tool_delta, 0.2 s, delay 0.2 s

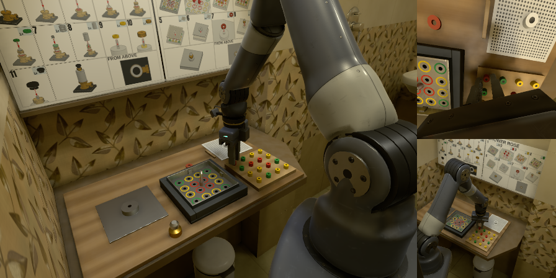R 62 443 695, 1 100 -1, 52 0 86, 21. Base. Camera 492, -2 47 88, 100 5 0

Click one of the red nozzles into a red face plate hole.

R500500508500500500500 B500500500
